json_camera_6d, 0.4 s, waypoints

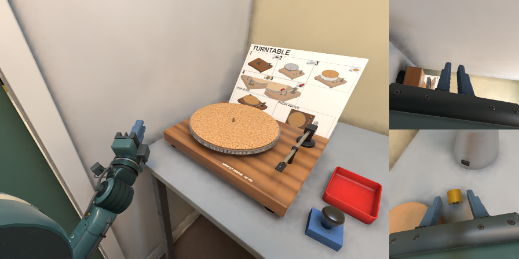R 762 192 383, 71 63 30, -15 55 -82, 50. L -158 -7 544, 6 -71 70, -7 -70 -71, 14. Base. Head 26 34. Camera 410, 0 -83 -55
{"right": {"position": [0.762, 0.192, 0.383], "rotation": [0.684, -0.542, -0.488, -0.147, 0.553, -0.820], "gripper": 0.050}, "left": {"position": [-0.158, -0.007, 0.544], "rotation": [-0.996, 0.005, 0.088, -0.067, -0.701, -0.710], "gripper": 0.014}, "base": [0.000, 0.000, 0.000], "head": [0.448, 0.587]}

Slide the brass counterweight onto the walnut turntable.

{"right": {"position": [0.774, 0.208, 0.392], "rotation": [0.683, -0.543, -0.489, -0.146, 0.554, -0.819], "gripper": 0.050}, "left": {"position": [-0.158, -0.007, 0.544], "rotation": [-0.996, 0.005, 0.088, -0.067, -0.701, -0.710], "gripper": 0.014}, "base": [0.000, 0.000, 0.000], "head": [0.448, 0.587]}
